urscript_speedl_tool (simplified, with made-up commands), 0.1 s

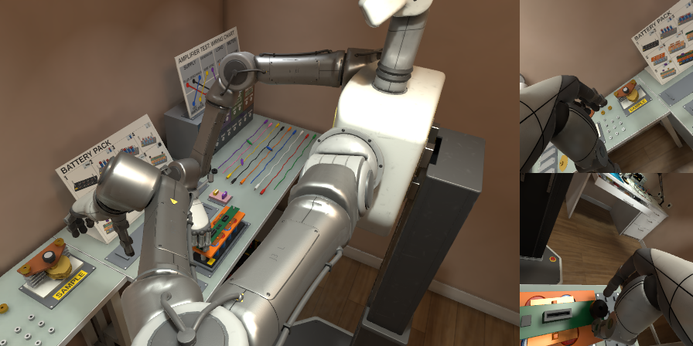R -131 908 790, -1 100 -1, 45 -1 -90, 22, tips 14 24 134, 16 77 135, 7 47 80, -11 44 71. L -274 590 520, 0 100 0, 89 0 -46, 104, tips 9 10 133, 25 -112 135, 7 -113 135, -11 -113 131. Base. Camera 1013, 3 62 79, 100 -5 0

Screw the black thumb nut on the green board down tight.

right: speedl(in_tool([-0.004, -0.001, 0.005, -0.02, -0.05, -2.05]), a=5)
right: rq_move(200)
right: set_thumb([0.000, 0.000, 0.000])
right: set_index([0.000, 0.000, 0.000])
right: set_middle([0.000, 0.000, 0.000])
right: set_ring([0.000, 0.000, 0.000])
left: speedl(in_tool([0.003, -0.004, 0.001, 0.00, 0.00, 0.00]), a=5)
left: rq_move(0)
left: set_thumb([0.000, 0.000, 0.000])
left: set_index([0.000, 0.000, 0.000])
left: set_middle([0.000, 0.000, 0.000])
left: set_ring([0.000, 0.000, 0.000])
set_base([0.000, 0.000, 0.00])
